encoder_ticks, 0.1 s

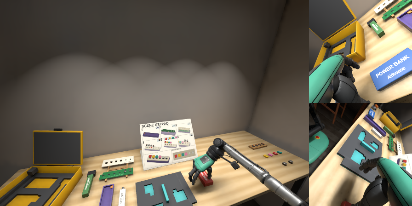R joints 35 52 -27 66 93 -89 -92, 463 -385 866, 0 -1 -100, 5 100 -1, 88, tips 15 -5 124, 23 98 125, 7 99 125, -10 40 66, -21 39 60. L joints 91 89 -121 128 27 -47 74, 391 327 880, 1 2 -100, -99 -10 -1, 61, tips 15 5 124, 15 -98 126, 6 -44 74, -10 -40 66, -22 -39 59. Torso joints 319. Base. Camera 116 -23 1423, 93 -25 -28, -25 -97 1
2449,2640,1746,2802,3109,1041,997,88,15,-5,124,23,98,125,7,99,125,-10,40,66,-21,39,60,3088,3056,667,3507,2357,1512,2891,61,15,5,124,15,-98,126,6,-44,74,-10,-40,66,-22,-39,59,319,0,0,2048

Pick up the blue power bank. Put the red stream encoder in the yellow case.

2465,2628,1740,2772,3104,1034,981,88,15,-5,124,24,98,126,7,99,125,-10,40,65,-21,39,59,3089,3041,668,3502,2361,1503,2896,60,15,4,125,15,-98,126,6,-44,75,-10,-40,66,-21,-39,59,319,8,-8,2049
